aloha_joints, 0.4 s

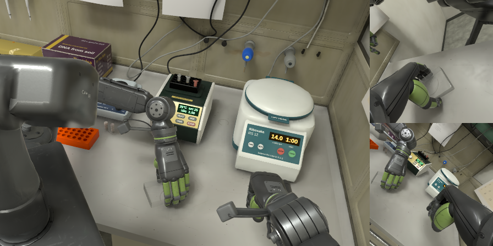R joints 104 46 -97 123 -105 38 -147, 430 -15 146, 14 24 -96, 54 80 28, 0, tips 21 44 81, 18 48 125, 6 44 74, -10 40 66, -23 39 60. L joints 74 69 -80 120 112 -65 -57, 338 196 18, 1 1 -100, 18 98 1, 66, tips 16 -7 124, 21 -88 125, 4 -88 125, -13 -87 121, -27 -86 109. Torso joints 402. Camera 50 -281 685, 45 65 -61, 86 -51 9
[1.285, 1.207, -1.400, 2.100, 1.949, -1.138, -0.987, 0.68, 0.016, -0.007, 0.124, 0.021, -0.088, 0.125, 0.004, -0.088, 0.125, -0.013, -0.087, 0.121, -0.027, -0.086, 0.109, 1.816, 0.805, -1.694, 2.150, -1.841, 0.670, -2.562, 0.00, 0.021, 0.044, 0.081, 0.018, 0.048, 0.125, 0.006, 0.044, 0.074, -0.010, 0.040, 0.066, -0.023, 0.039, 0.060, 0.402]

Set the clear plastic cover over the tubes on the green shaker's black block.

[1.357, 1.255, -1.334, 2.112, 1.996, -1.184, -0.861, 0.53, 0.014, -0.021, 0.124, 0.021, -0.080, 0.125, 0.004, -0.085, 0.125, -0.013, -0.085, 0.121, -0.027, -0.085, 0.109, 1.816, 0.805, -1.694, 2.151, -1.842, 0.670, -2.561, 0.00, 0.021, 0.045, 0.081, 0.017, 0.047, 0.124, 0.006, 0.043, 0.074, -0.010, 0.040, 0.067, -0.023, 0.039, 0.060, 0.403]
